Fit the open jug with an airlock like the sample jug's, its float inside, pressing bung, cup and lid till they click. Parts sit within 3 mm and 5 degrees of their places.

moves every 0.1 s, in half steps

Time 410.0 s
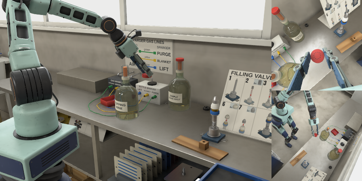C518 R509579573556579526543499410044e393498518

R428470571502484501500e465500484
R428474573500482500500
R428478573500482500500
R428478573500484500500
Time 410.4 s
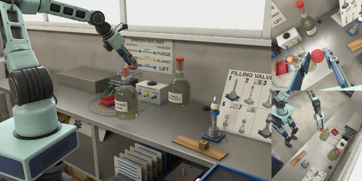C518 R492573589552579533554499416044e386499515

R428480573502484501500
R430486572502482501500
R443492557500486500500
R459496541500490500500
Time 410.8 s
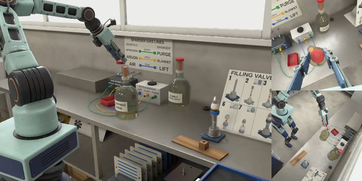C518 R478570604548579539564499423044e381502516

R479500520
R494500506
hold
hold
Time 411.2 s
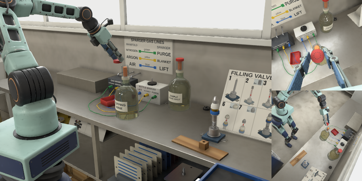C518 R475570607547579540565500424044e380502516

R510504508509500490500
R520508515519500481500
R522512518521500475500
R520512517519500475500
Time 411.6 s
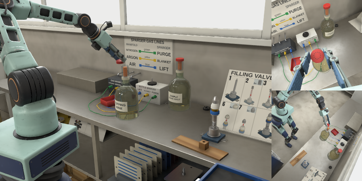C518 R478572609555568548565500424044e378504515

R516516514514500484500
R515518511
R512514508
R504512506
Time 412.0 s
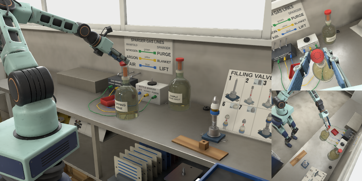C518 R481575612560561552565500424044e378505517

R503508505
R504504506497498501500
R506502506493498508500
R508502509489500515500
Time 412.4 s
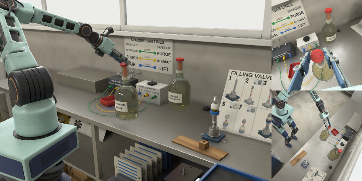C518 R482576612558564550566500425044e380505519

R508502509486500518500
R508504509484500518500
R504506506487500515500
R503510503492500510500
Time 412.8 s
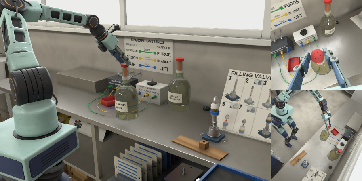C518 R483577613549577542566499425044e387507524

R501516503496500505500
R499522502
R499534502
R499542502
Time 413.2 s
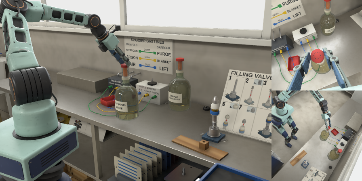C518 R483578613548577542566500425044e387507524

R499542502
hold
R499536502
hold
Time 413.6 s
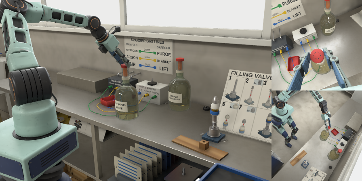C518 R483580613548577542566500424044e387508524

R499530502
R499520502
R499508502
R499500502
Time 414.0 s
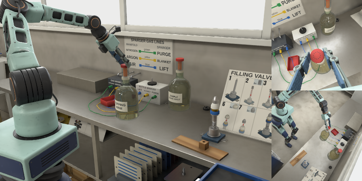C518 R483580613547578541566500424044e387508524

R499496502
R499494502
hold
hold
R498494499500500500520
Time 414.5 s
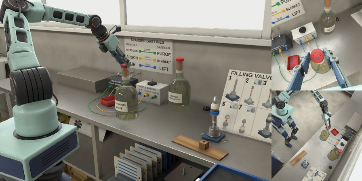C518 R483580613547579540566500424044e388508525

hold
R498496499
R500502500500500500500
hold
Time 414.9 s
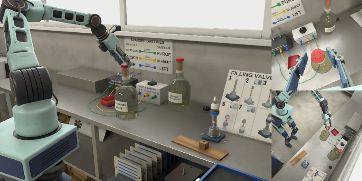C518 R483579614547579541566500425064e388507524

hold
R497492497
R490480491
R479464480
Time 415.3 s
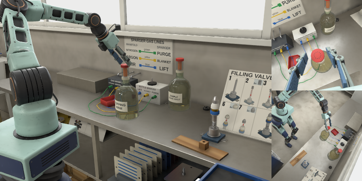C518 R482577613547579541566500425064e387506523

R468452470
R457448463
R453450457
R458460461
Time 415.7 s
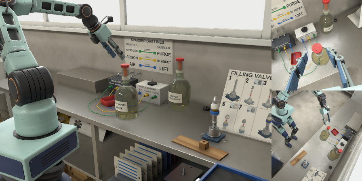C518 R474566605547578541566500425064e379501513

R470472471e480484464
R482486484
R494492494
hold
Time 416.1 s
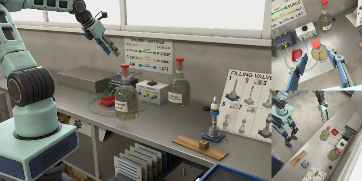C518 R469561601547578541566500425064e376498508

hold
hold
hold
hold
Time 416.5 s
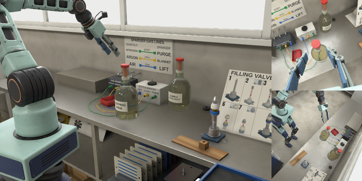C518 R469561601547578541566500425064e376498508

hold
hold
hold
hold
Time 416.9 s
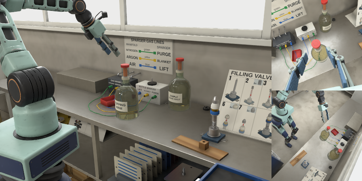C518 R469561601547578541566500425064e376498508

done
